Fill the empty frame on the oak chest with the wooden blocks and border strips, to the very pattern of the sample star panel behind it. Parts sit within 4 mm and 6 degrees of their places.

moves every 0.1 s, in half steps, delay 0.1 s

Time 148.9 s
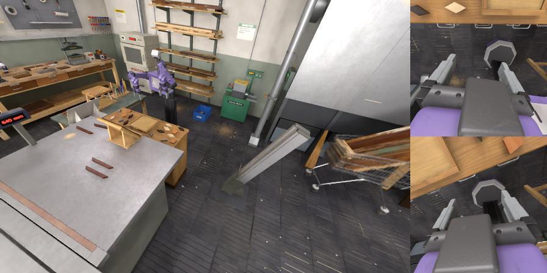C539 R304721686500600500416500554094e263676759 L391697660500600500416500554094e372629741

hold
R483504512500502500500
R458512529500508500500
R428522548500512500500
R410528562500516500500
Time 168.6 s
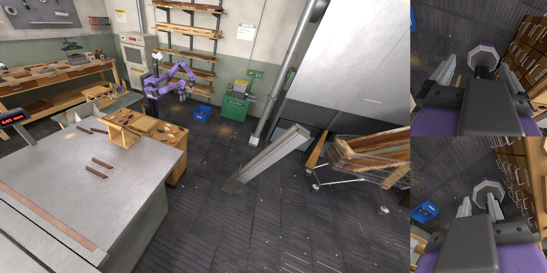C539 R445715686500600500433500426037e375676641 L469715762500600500470500405094e419642829

B551500506
B555500506
B558500506
B561500507
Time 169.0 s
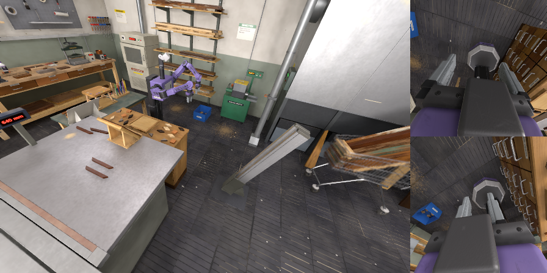C539 R468716681500600500434500425037e397676635 L490716758500600500472500404094e438642824

B564500507
B567500508
B570500508
B572501509
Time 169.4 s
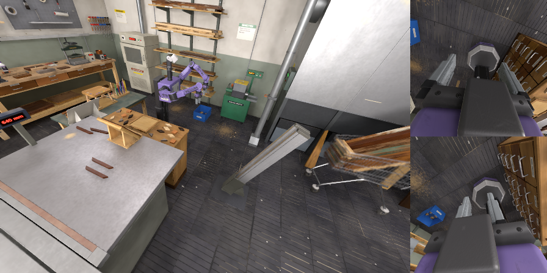C539 R496716676500600500435500424037e425676629 L517716753500600500473500404094e463642818

B573501509
B574501507
B575500506
B576500507
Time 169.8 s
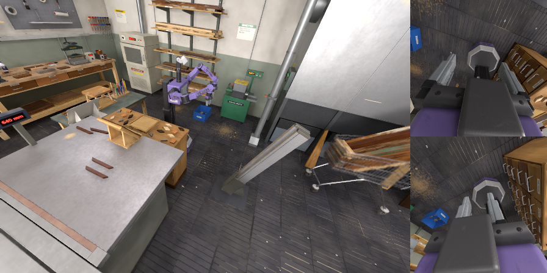C539 R529716671500600500437500422037e458676622 L548716748500600500476500403094e492642812

B576501509
B575501510
B574501508
B573500506
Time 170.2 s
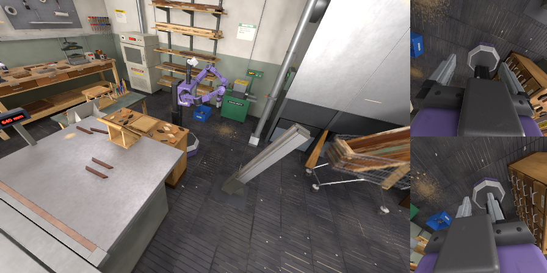C539 R562716666500600500439500421037e493676615 L579716744500600500478500402094e521642806

B572500507
B570501508
B568501509
B565500506
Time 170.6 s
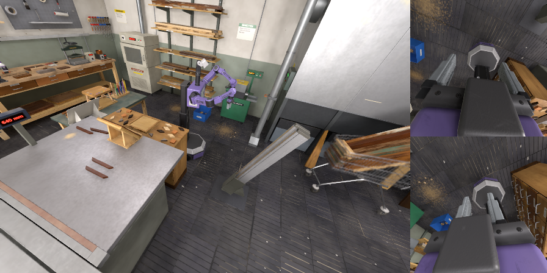C539 R593716662500600500441500419037e526676610 L608716741500600500481500402094e550642802

B561500504
B557500506
R496498499 B554500507
B550500506
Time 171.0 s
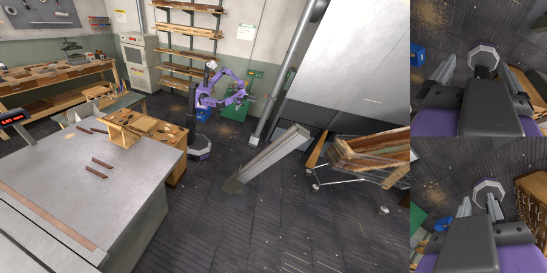C539 R620716659500600500442500418037e554676606 L634716738500600500482500402094e575642798

B546500506
B542500505
B537500504
B531500504
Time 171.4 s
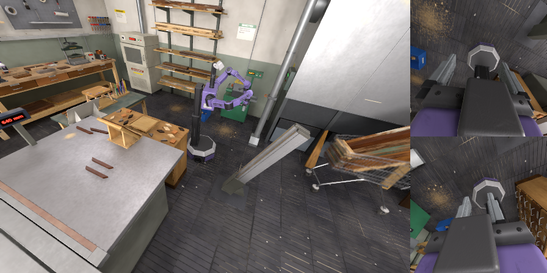C539 R640716658500600500443500418037e575676603 L652716737500600500484500401094e593642796

B526500503
B521500503
B516500502
B510500501
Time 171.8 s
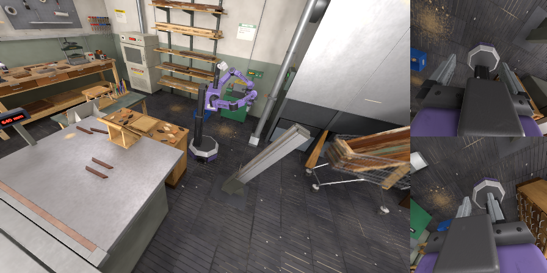C539 R650716657500600500444500417037e588676602 L663716736500600500485500401094e604642794

hold
hold
hold
hold
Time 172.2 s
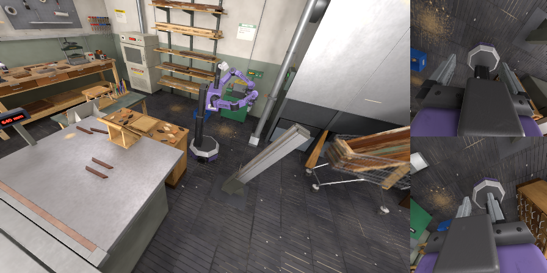C539 R652716657500600500444500417037e591676602 L664716736500600500485500401094e606642794

hold
hold
hold
hold
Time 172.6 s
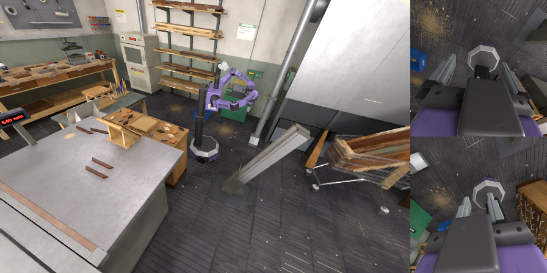C539 R652716657500600500444500417037e591676602 L664716736500600500485500401094e606642794

hold
B502500500
B506500499
B512500498
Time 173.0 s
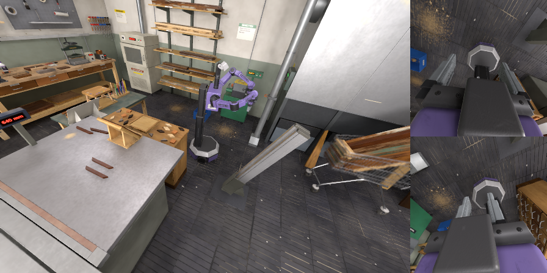C539 R652715657500600500444500417037e591676602 L664715736500600500485500401094e607642794

B518500497
B523500496
B529500495
B534500494
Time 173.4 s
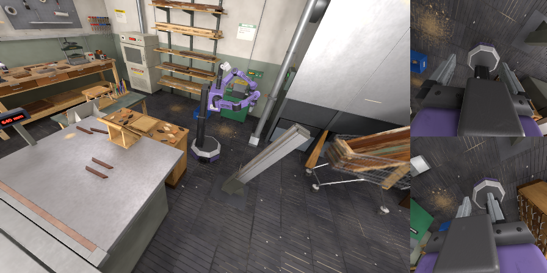C539 R660716655500600500443500418037e597676600 L673716733500600500484500401094e614642792

B538500493
B543500492
B548500491
B552499491
